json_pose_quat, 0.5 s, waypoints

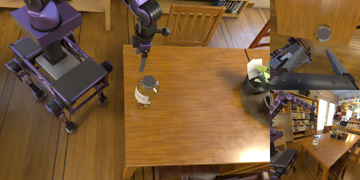R 563 98 1016, 0 0 -100, 78 -63 0, 80. Camera 864 -363 1717, -27 42 -87, 73 67 10
{"arm": {"position": [0.563, 0.098, 1.016], "rotation": [0.000, 0.903, 0.430, -0.002], "gripper": 0.080}}

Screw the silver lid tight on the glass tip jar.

{"done": true}
